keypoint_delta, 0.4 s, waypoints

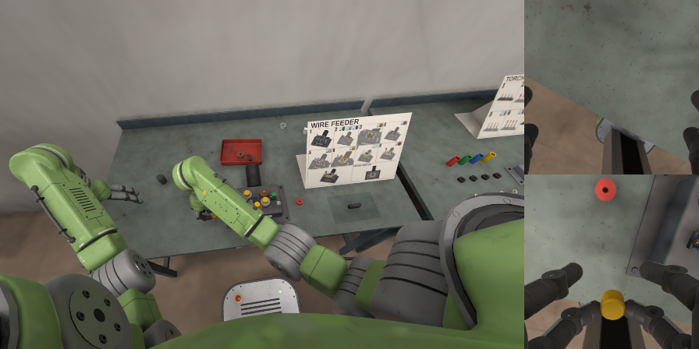R -176 701 281, 1 100 0, 93 -1 38, 46, tips 18 -31 147, 18 31 147, -18 16 145, -18 -15 145. L -471 620 254, 0 100 0, 80 0 61, 126, tips 18 74 147, 18 -74 147, -18 -74 147, -18 74 147. Base. Head -8 58. Camera 825, 0 85 53, 100 0 0

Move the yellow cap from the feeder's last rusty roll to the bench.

R474547482498500500498500500t500500500i500500500m500481492r500518492 L500500500 B500500500 E499499
